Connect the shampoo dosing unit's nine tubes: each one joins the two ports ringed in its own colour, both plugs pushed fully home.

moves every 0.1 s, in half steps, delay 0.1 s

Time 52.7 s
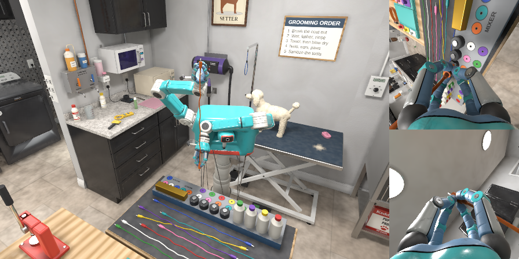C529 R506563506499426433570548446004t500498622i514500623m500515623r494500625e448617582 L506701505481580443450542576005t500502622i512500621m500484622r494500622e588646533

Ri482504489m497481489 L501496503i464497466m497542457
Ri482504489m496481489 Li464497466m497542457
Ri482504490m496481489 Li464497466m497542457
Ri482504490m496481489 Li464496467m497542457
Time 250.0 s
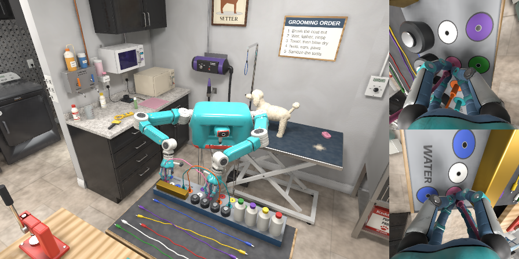C529 R455739522488594469412476459006t500496621i513500621m500515621r495500623e410673588 L520740489475593475485522596002t500500621i514500622m500485622r493500623e595678538

R499500502i471504480m496467474 L499498502
Ri471504480m496467474
Ri471504480m496467474
Ri471504480m496467474 L499498502
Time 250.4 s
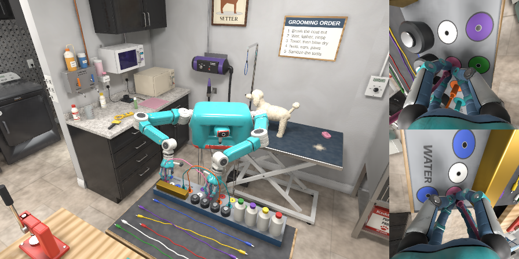C529 R455739522488595470412476459006t500496622i513500621m500515621r495500623e411673588 L520740489475594475485522597002t500500621i514500622m500485622r493500623e595678538

Ri471504480m496467474
Rt500517488i477502486m498473482r528500478 Lt500483487i476500484m500527482r527500479
Rt500506496i492501496m499490495r511500494 Lt500494496i491500496m500510495r510500494
Rt500499500i501500500m500501500r499500500 Lt500501500i501500500m500499500r499500500
Rt500498500i502500500m500502500r498500500 Lt500502500i502500500m500498500r498500500
Rt500498500i502500500m500503500r497500500 Lt500503500i502500500m500498500r498500500
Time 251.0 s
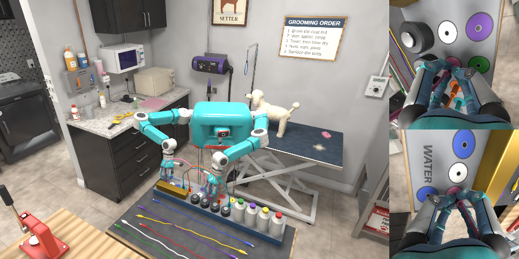C529 R455739522488595470412476459010t500494622i515500622m500517622r493500623e410673588 L520740489475594475485521597006t500502622i517500623m500483623r490500624e595678538

R500500500t500497499i503500500m500503500r497500499 Lt500503500i503500500m500497500r498500499
Rt500489500i509500500m500510500r488500499 Lt500516500i511500500m500489500r491500499
Rt500489501i510500501m500509501r489500500 Lt500516501i513500500m500487500r491500499
R501496503t500490501i505500501m500505501 Li509500500m500492500r492500500
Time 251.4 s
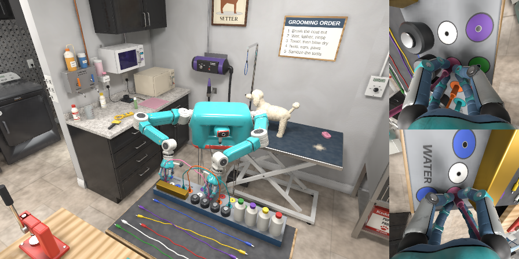C529 R455740522488595470412476459023t500487622i520500622m500523622r487500622e411674588 L520740489475594476485521597021t500511622i522500622m500477623r486500623e595678538

Ri500500501m500499501 Li501500501m500500501
Ri496500500m500495500 Lt500502500i496500500m500505500
Rm500495500r499500500 Li493500500m500507500
Ri498500500m500496500 Li494500500m500506500
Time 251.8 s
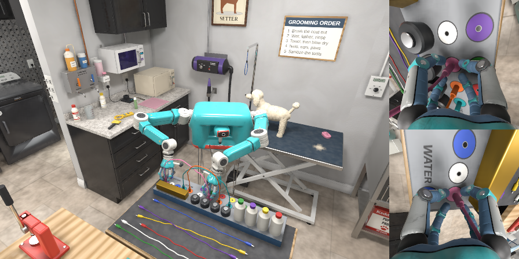C529 R455740522488595470412476459031t500480623i522500623m500524623r480500623e411673588 L520740489475594476485521597032t500520623i526500623m500474623r480500623e595678538

hold
hold
R501496503 L501496503
R501494503 L501492503498500499500
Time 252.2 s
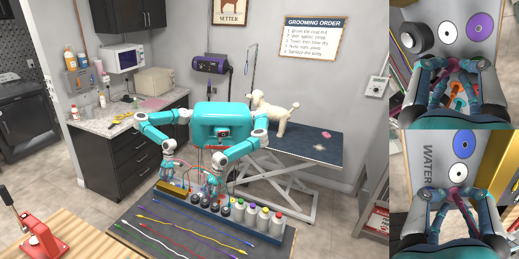C529 R455740522488595470412476459028t500479623i521500623m500521623r480500623e411673588 L520740489475594476485521597028t500520623i521500623m500479623r480500623e595678538

R501486503497500501500 L500486500497500498500
R498480503493500500500 L498480499495500497500
R498478503493500500500 L497480501495500497500
R499480504496500499500 L498482503495500497500
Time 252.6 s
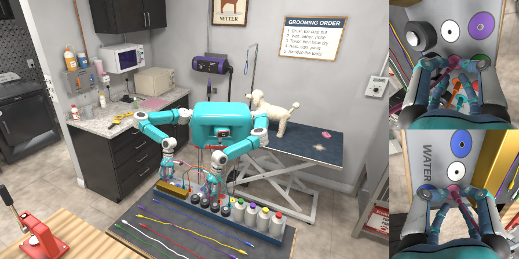C529 R454736523488594467412475460028t500479623i521500623m500521623r480500623e410672590 L520737488477593473486524596028t500520623i521500623m500479623r480500623e594676539

L499488502
R502494501
hold
hold
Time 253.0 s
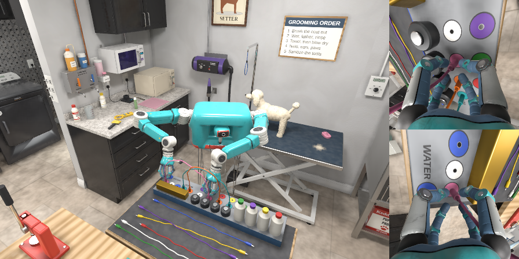C529 R454735523488593466412475460028t500479623i521500623m500521623r480500623e410672590 L520736488478593472486526596028t500520623i521500623m500479623r480500623e594675539

hold
R499498502t500503500i497500500m500497500r503500500 L500498500t500497500i497500500m500503500r503500500
Rt500505500i495500500m500495500r505500500 L498498499t500496500i495500500m500505500r505500500
R498500499i495500500r505500500 L498498499t500496500m500505500
Rt500505500i495500500m500495500r505500500 L498498499t500496500i495500500m500505500r505500500
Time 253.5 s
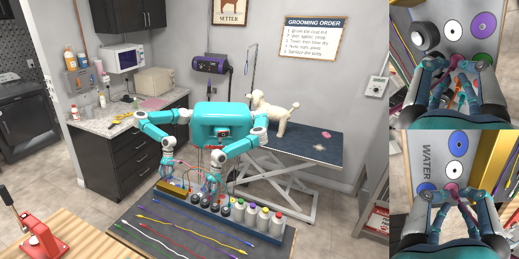C529 R454735522488593466412475460020t500483623i517500623m500517623r483500623e410672590 L519736488478593472486526596021t500517623i518500623m500483623r483500623e593675539

Rt500505500i495500500m500495500r505500500 Lt500496500i495500500m500505500r505500500
Rt500505500i495500500m500495500r505500500 Lt500496500i495500500m500505500r505500500
Rt500505500i494500500m500495500r506500500 Lt500496500i495500500m500506500r505500500
Rt500505500i494500500m500495500r506500500 Lt500496500i495500500m500506500r505500500
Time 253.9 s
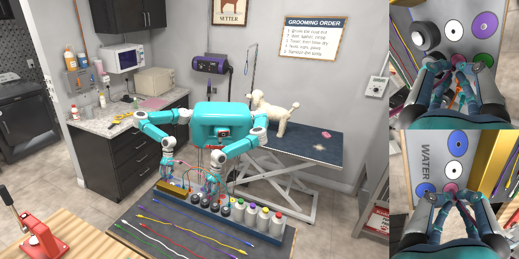C529 R454735522488593466412475460010t500489623i513500624m500513623r488500624e410672590 L519736487477593472486526596011t500512623i513500623m500488624r488500623e593676539

Rt500505500i499500499m500499499r506500499 Lt500496501i499500500m500502500r505500500
Rt500505500i500500499m500500499r506500499 Lt500496500m500500499r505500500
Rt500502500r507500500 Lt500495500i500500499r506500500
Rt500503498i493500497m500494497r506500497 Lt500496498i492500497m500508497r506500497
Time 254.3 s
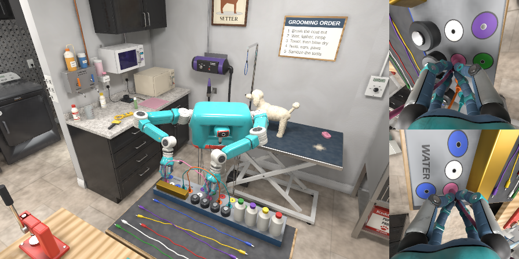C529 R454735522488593466412475460007t500493624i513500624m500513623r492500624e410672590 L519736488477593472486526596007t500508624i513500624m500488624r492500624e593676539

Rt500506496i488500495m500489495r510500494 Lt500494496i488500494m500513494r509500494
Lt500494496i487500495m500514495r510500494
Rt500507496i487500494m500488495r511500493 Lt500493496i487500494m500514494r511500494
Rt500508496i487500493m500487494r512500493 Lt500493496i486500493m500515493r512500493
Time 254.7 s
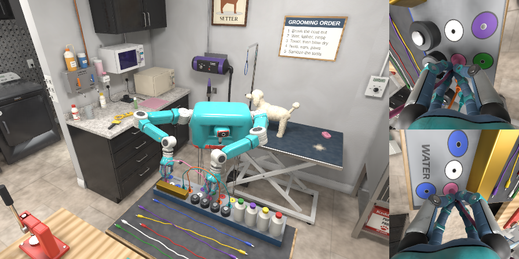C529 R454735522488593466412475460004t500494623i511500623m500511623r494500623e410672590 L519736487477593472486526596003t500507622i512500624m500490624r494500623e593675539

Rt500508495i485500492m500486493r513500492 L501504503t500492496i484500492m500516492r513500493
Rt500509495i484500492m500485492r514500492 L501510503t500492495i483500490m500517490r514500491
Rt500510494i483500490m500484491r515500490 L502520504t500491495i482500490r515500491
Rt500510494i482500490m500483490r516500490 L501532503t500490494i481500489m500519488r516500490
